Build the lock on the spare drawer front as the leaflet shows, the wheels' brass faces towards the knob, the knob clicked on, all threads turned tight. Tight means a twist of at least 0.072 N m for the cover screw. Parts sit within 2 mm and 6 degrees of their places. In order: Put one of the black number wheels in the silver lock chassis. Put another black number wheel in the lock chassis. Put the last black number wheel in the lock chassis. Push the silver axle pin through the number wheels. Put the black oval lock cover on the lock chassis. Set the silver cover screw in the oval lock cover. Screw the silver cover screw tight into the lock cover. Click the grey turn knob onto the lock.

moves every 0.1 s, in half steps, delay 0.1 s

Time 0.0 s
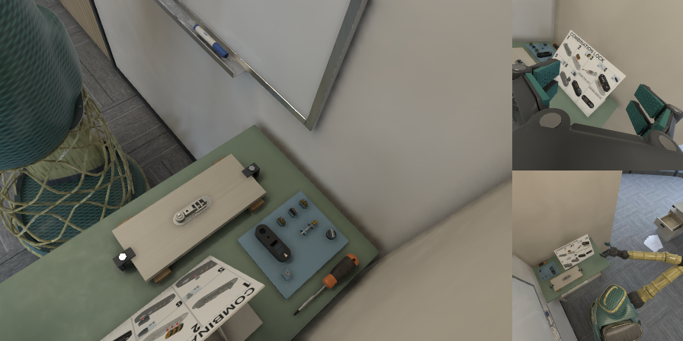C560 R385612269591530472475486404112e216571297

hold
B499500503
B496500512
B493500525
R504498503 B489500537
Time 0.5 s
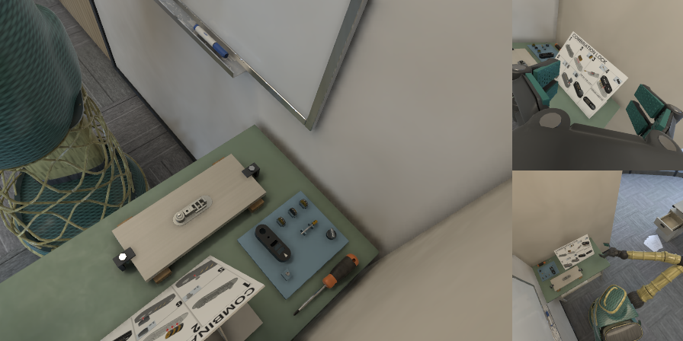C560 R390612272592530475478486403112e220571294

B486499547
R502500502 B483499556
B481499563
R502500502 B479499570
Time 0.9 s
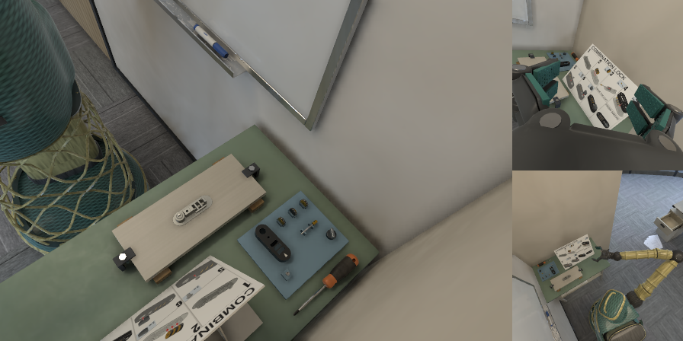C560 R409612289595530491495486401112e237571282

B478498574
B477498576
B477498573
R500498502 B479498570
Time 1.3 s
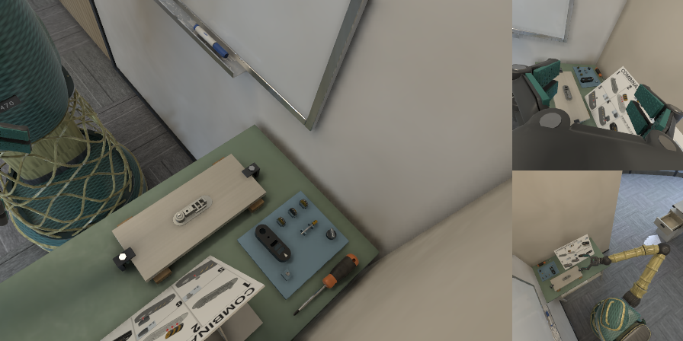C560 R430612317594530513518486403112e265571270

B480499567
B481499560
R498500500 B484499553
B487499543
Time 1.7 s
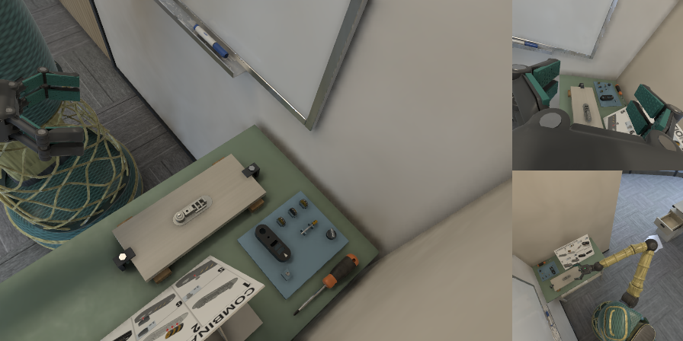C560 R442612343590530530536486408112e289571266

B491499532
R498500500 B494500520
R498498498
hold
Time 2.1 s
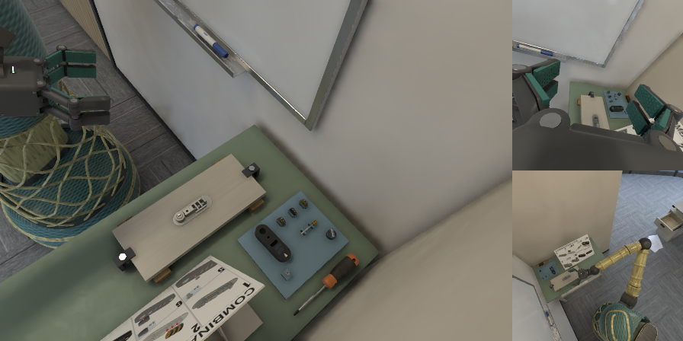C560 R445612352588530536542486410112e296571266

R500500498
hold
hold
hold
hold
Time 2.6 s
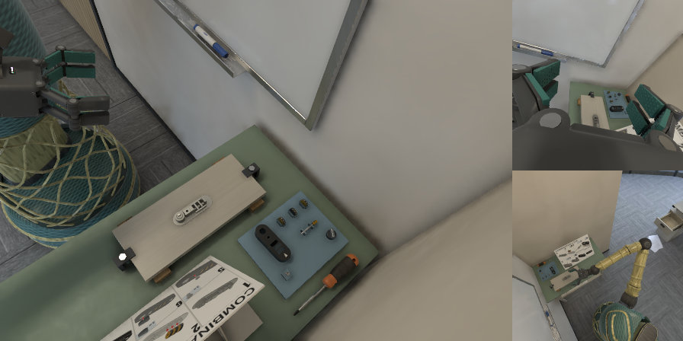C560 R445612352588530536542486410112e296571266

hold
R504500499
R511500495500504500500
R520502491500506502500
R526502488500506502500
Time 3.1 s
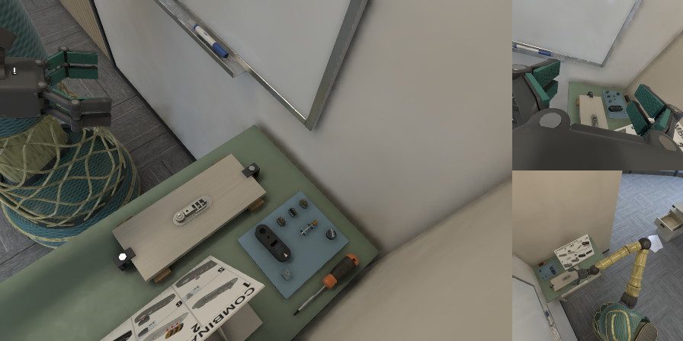C560 R447612350589530534540486409112e298570266

R533502484498510502500
R539504479497512504500
R546504478499514504500e540496500
R552506477500516502500
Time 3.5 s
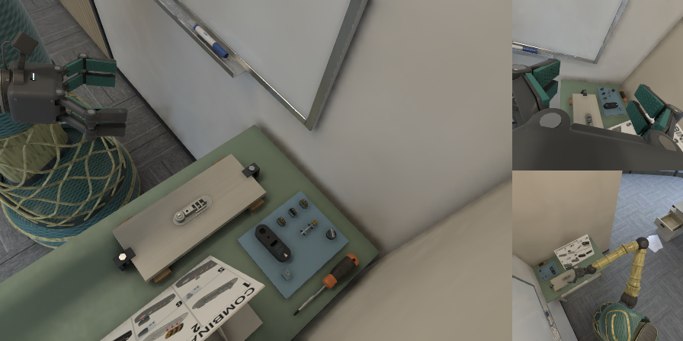C560 R456613346591533526532486406112e306569266

R557506472498516502500
R561506470498518502500e556498502
R565508473499520504500e564502501
R571510472499522504500e571506500
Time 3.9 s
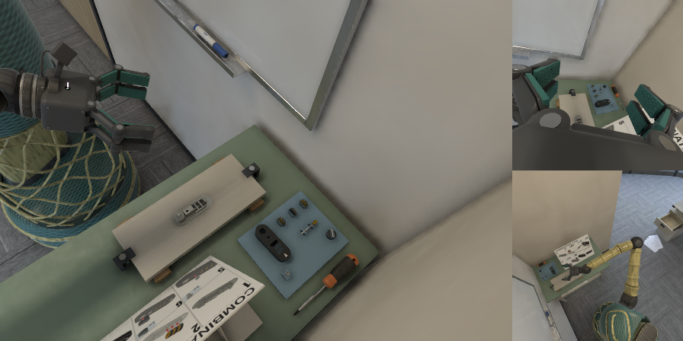C560 R469615340593535514520486403112e318568267

R573512470500522502500e576508503
R574514474500522502500e580512505
R574516476500524502500e584518506
R576520479502526500500e588524507
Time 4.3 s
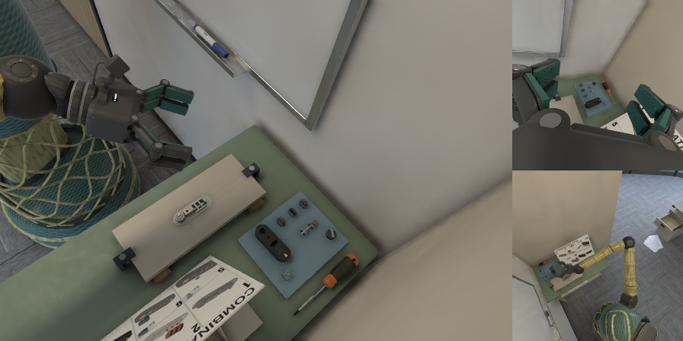C560 R486618334593538498503486401112e336570268

R576524481502526500500e590528509
R575526484502524500500e589532511
R573528486504526501500e591536511
R570532490504526501500e591542513
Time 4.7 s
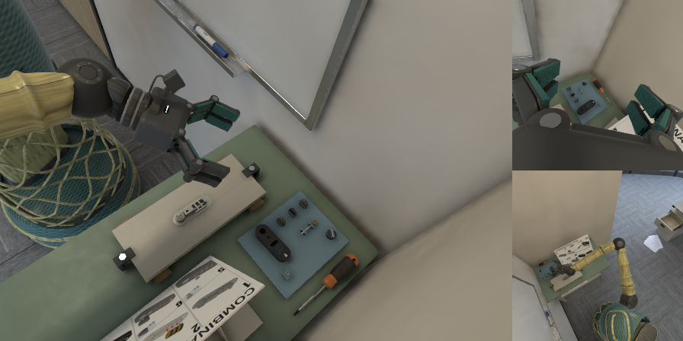C560 R503623330590539481484489402112e356577271

R566536493504526501500e591546517
R561540497506526501500e586550518
R559542500506526501500e584554520
R554546502506526501500e582558522
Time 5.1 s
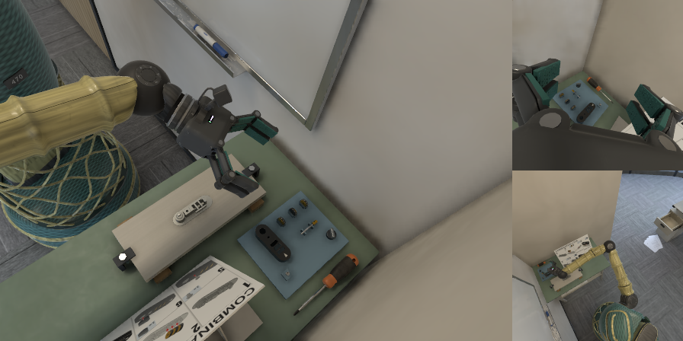C560 R517632329584542466466493406112e375588275

R548548505506526501500e577560523
R541550508508524503500e571558526
R537552509508524503500e567560528
R531552510506524503500e563562527
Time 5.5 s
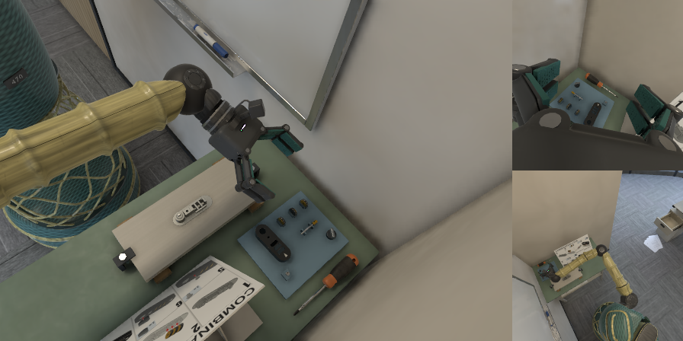C560 R526643330575546453449497414112e391601281

R527552512506522503500e557562526
R522548513506520503500e551558527
R518548515506518503500e545554527
R514546514506518503500e539548526
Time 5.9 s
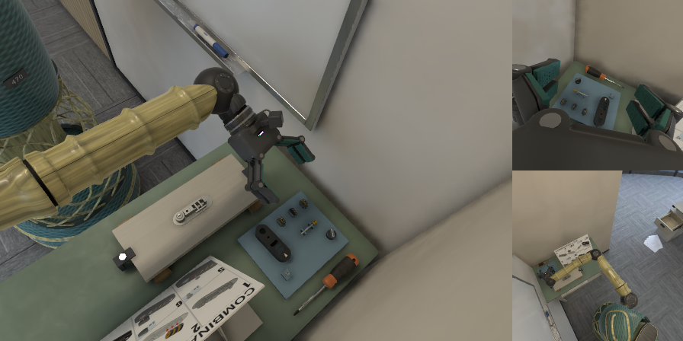C560 R532654332566551445436499423112e403614287

R510542512505518505500e535546525
R506538511505514505500e531544523
R505534511504512503500e525536520
R503530510504510503500e520528517
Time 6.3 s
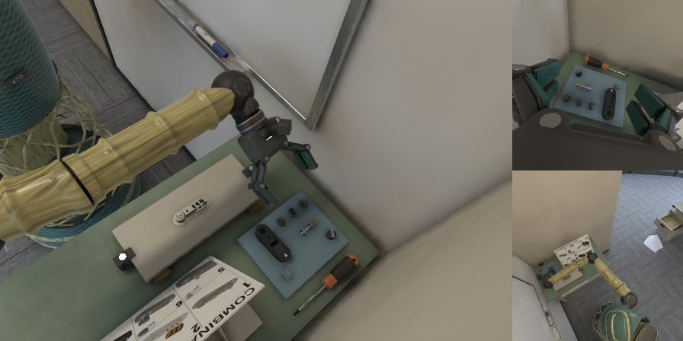C560 R533663335557555439427500431112e409623292

R503524510504508503500e516524514
R501516506502508502500e512520512
R501510504e511516510
R501506504
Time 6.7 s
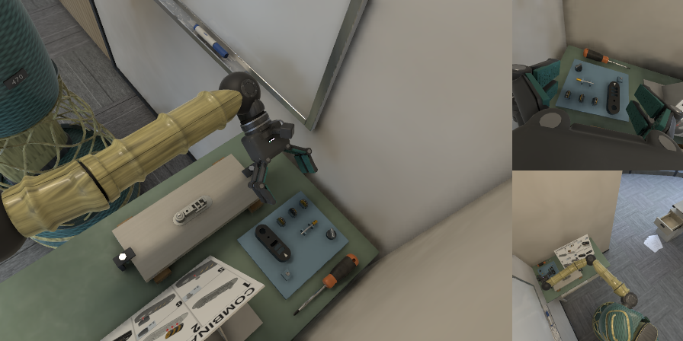C560 R534667336553557438424500435112e412628295

hold
hold
hold
R497518493500500500469
R494542485500500500460
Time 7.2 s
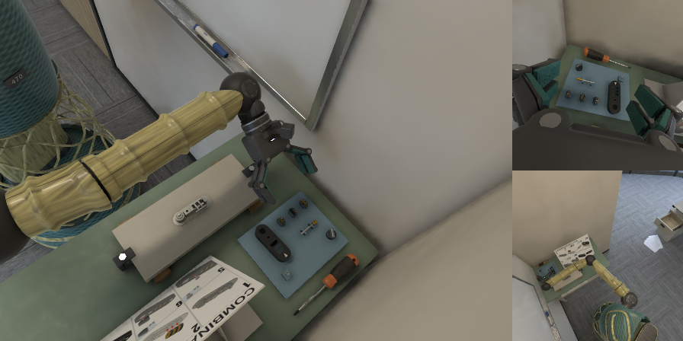C560 R534667336553557438424500435112e412629294

R494568475500500500460
R494584473500500500460
R493570479500500500467
R496546487
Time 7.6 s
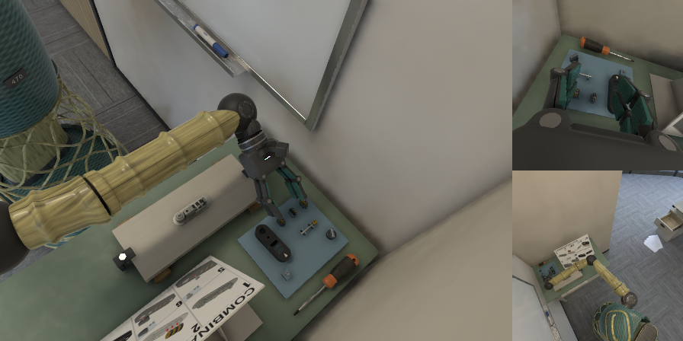C560 R533683331553557437424500435044e410636291

R499520496
R498506500
hold
hold
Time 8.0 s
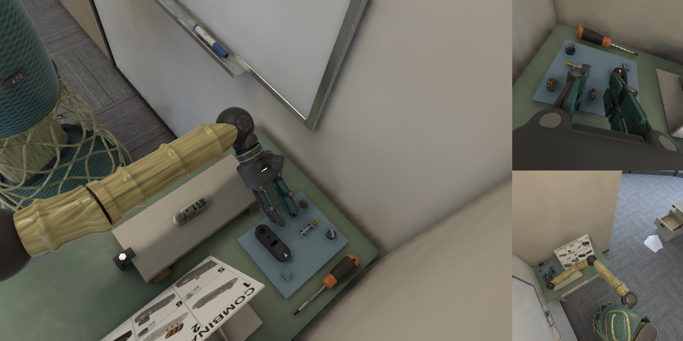C560 R532687330553557437424500435034e410638290

R502504500500500502491
R502508500500500502484
R500516502
R500520502
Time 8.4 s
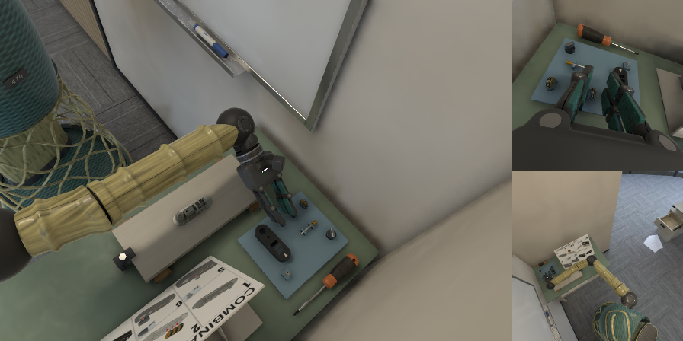C560 R532688330553558437424499435018e410639291

R500518500
R500512500
hold
hold
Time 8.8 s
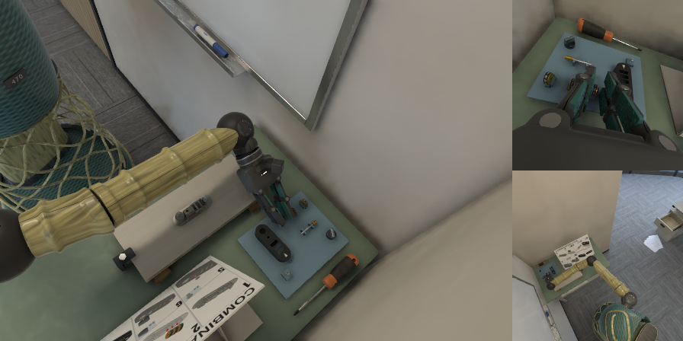C560 R532692330552558437424499435018e410640291

R500500500500500500482
hold
hold
hold
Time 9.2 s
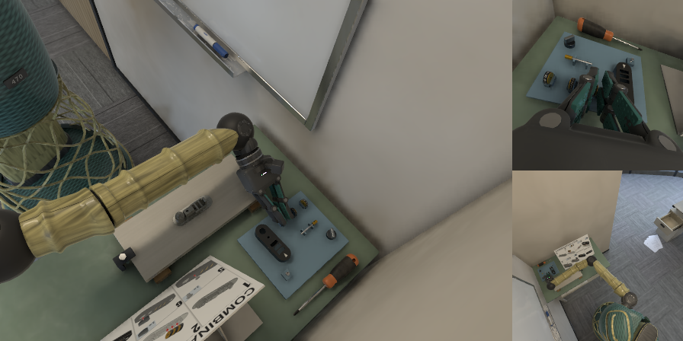C560 R532692330553558437424499435007e410640291

hold
hold
R500490500
R498478502
R490464503
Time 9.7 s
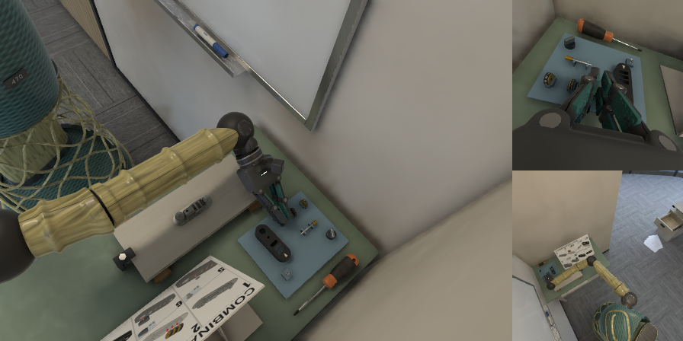C560 R532690330553558437424499435007e410639291

R477456503
R451456505
R422460509502500502500
R397468512e454488453
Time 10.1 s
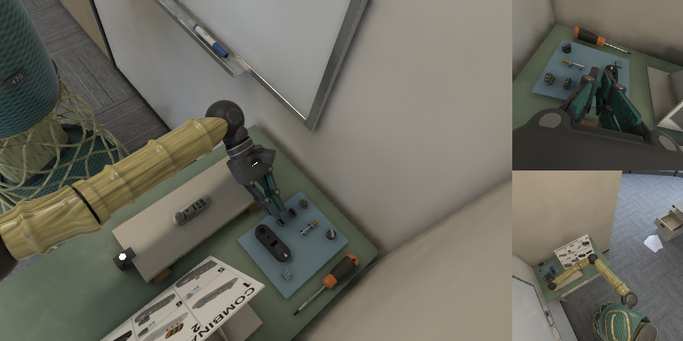C560 R521681331553558438424499435007e404633285

R385474514504502503500e450490452
R379478513504502503500
R381478513503502505500
R391486513503502505500
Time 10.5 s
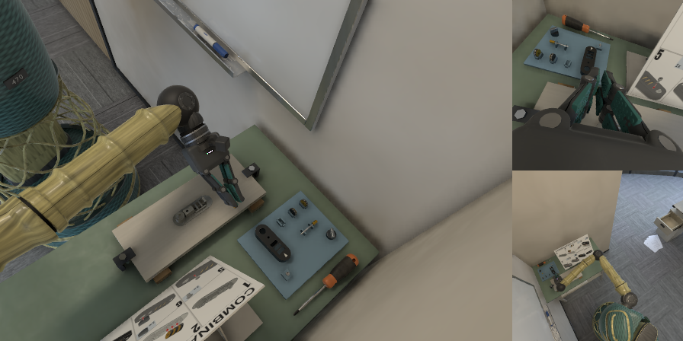C560 R495675334553560440424500435007e392630274

R410494509e463476475
R440508508502502502500e477462489
R467516505
R488518502
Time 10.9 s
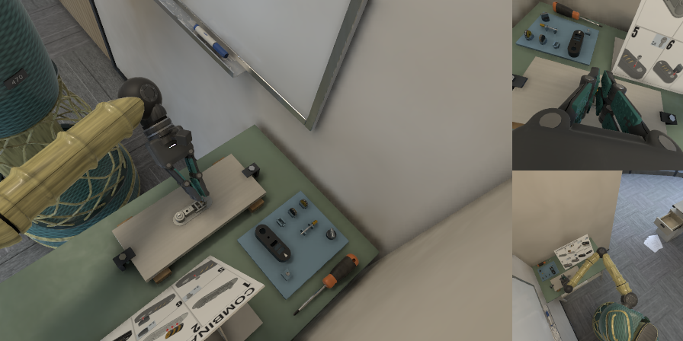C560 R481676335552561440424500435007e387625270

R498516500
R500508500
hold
hold
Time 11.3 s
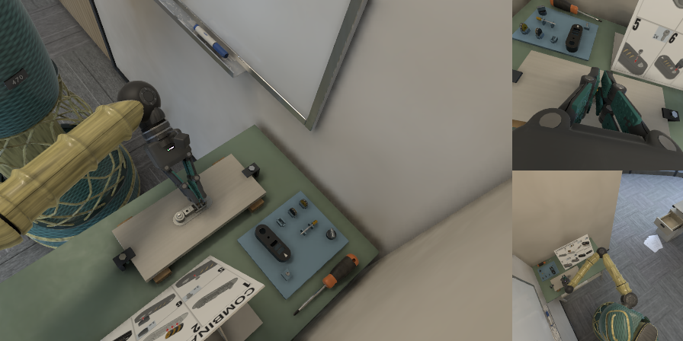C560 R480678335551561440424500435007e387626270

hold
R500502502
R499506504500500502500
R499510504
R500512502
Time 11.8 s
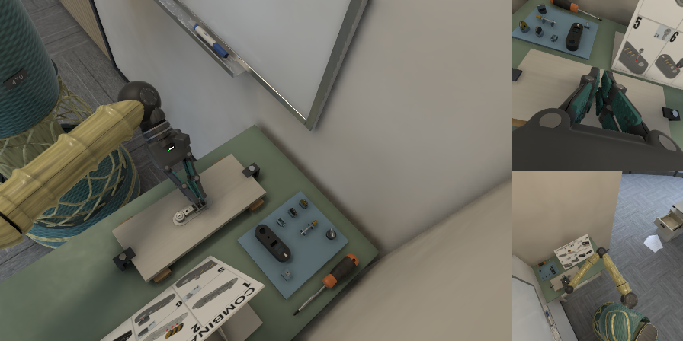C560 R480680336551562440424499435007e387627270

R500510502
R500510502
R500512502
R500512500
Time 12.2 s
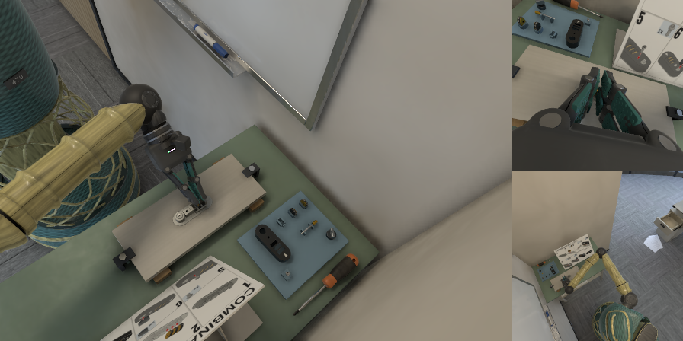C560 R480682336551562440424499435007e388628270

R500510500
hold
hold
hold
R500500500500500500510
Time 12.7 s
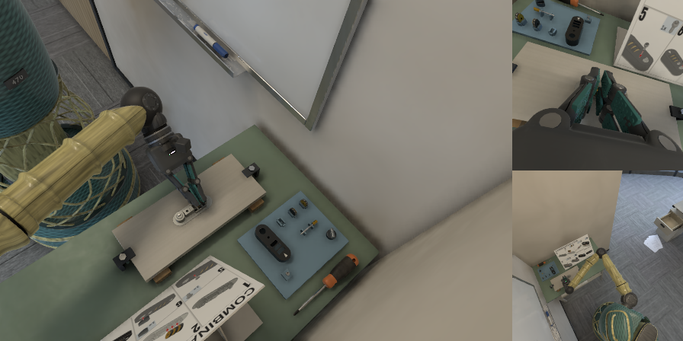C560 R480683336551562440424499435007e388629270

R500500500500500500507
hold
hold
R500496502
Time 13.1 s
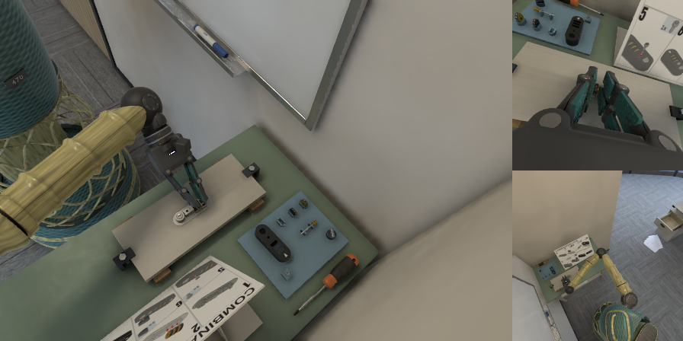C560 R480683336551562440424499435014e388629270

R498488502
R504476503
R516466502
R540468504498500500508
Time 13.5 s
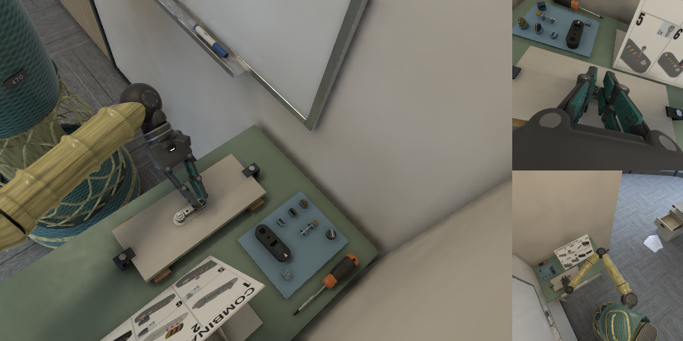C560 R481679336551562440424500435014e388626271

R570480506
R594494507498500498516
R612506510
R619512513498498498504
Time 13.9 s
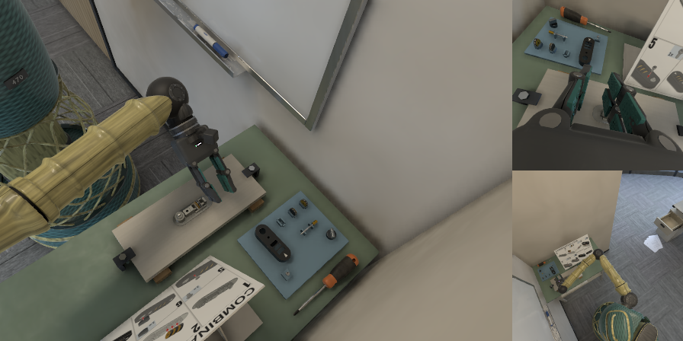C560 R501677338551561439423499436030e398625280

R621514513496498497500
R621514513
R621514513499498496500
R615514513497498495500
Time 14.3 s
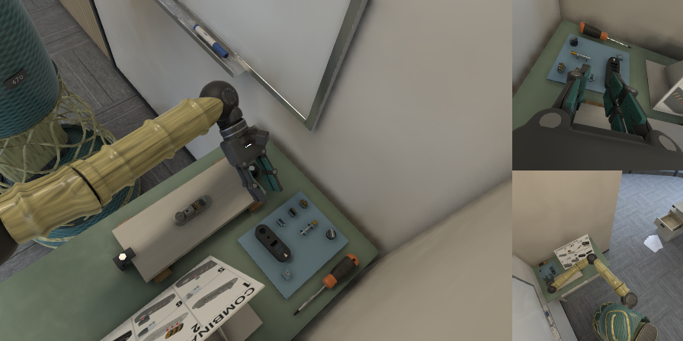C560 R528680341551560438423499436034e412628295

R604516511
R582520508e537528552
R550522505
R526524502
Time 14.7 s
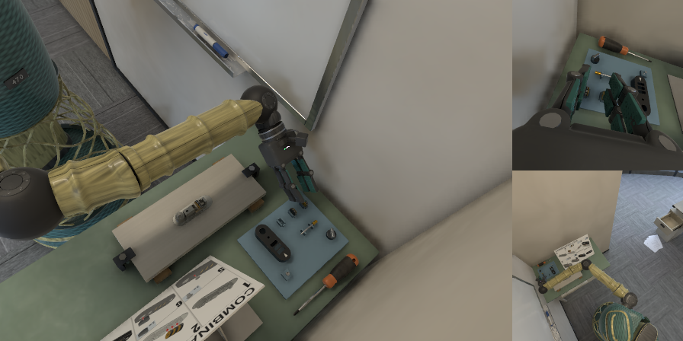C560 R546684343551559437423498436034e421634307

R510518501
R502512500
hold
hold
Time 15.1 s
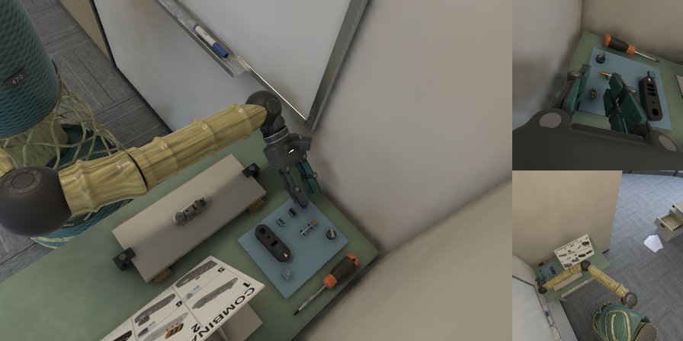C560 R548687343552558438424499435034e422635308

hold
R500504500498500498491
R500510500498500498484
R500516502
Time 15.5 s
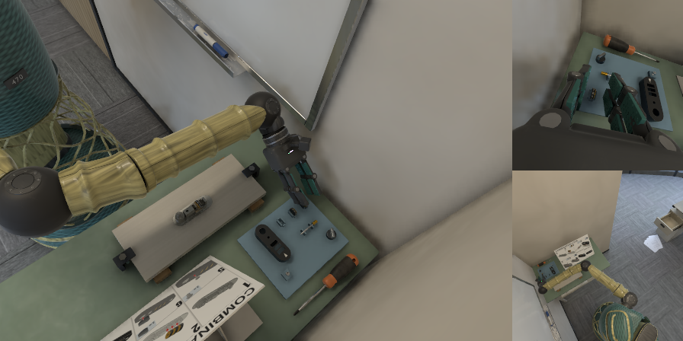C560 R548688343553557437424499435018e422636308

R500518502
R498516500500500498500
R498512500
R500504500
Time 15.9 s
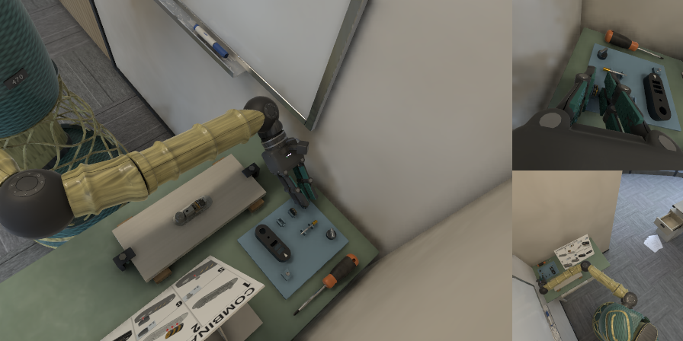C560 R547692343553557437424500435018e422638308

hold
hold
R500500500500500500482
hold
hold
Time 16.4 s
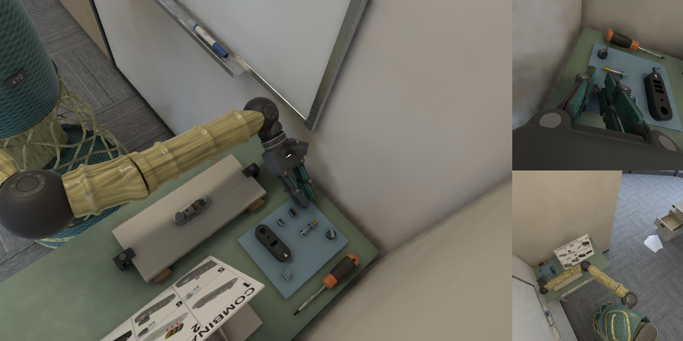C560 R548692343553557437424500435015e422638308

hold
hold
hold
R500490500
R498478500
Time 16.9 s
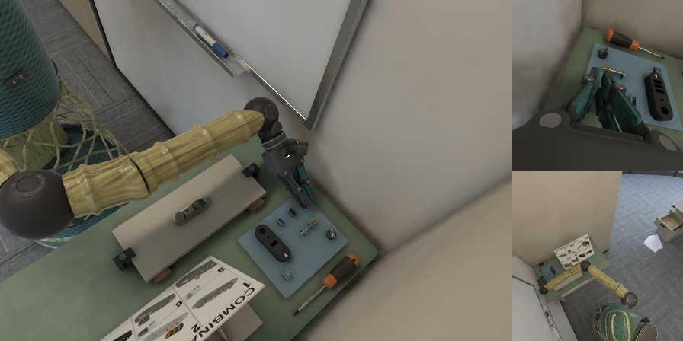C560 R548692343553557437424500435007e422637308

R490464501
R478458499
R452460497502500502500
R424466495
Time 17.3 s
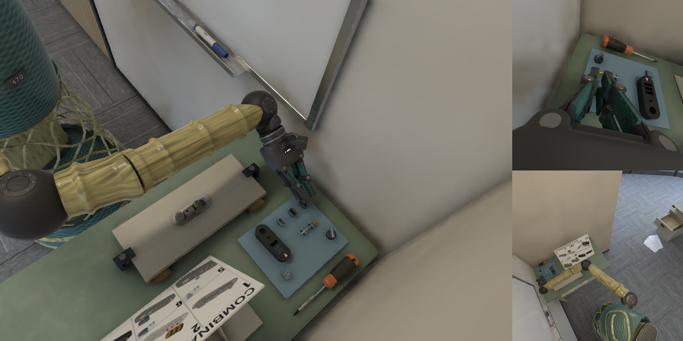C560 R544684343554557438424500435007e419632304

R398474491502502502500
R384482491
R380484491501502504500
R378484491503502505500e441492435
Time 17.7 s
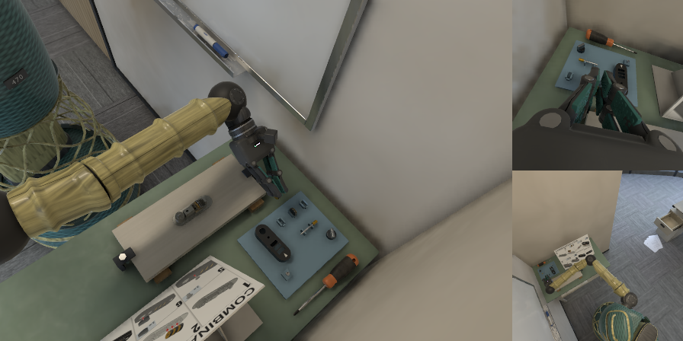C560 R521679341554558438424500435007e407627288

R378484491e440494439
R380486489501502504500
R392490493501502504500
R408496495
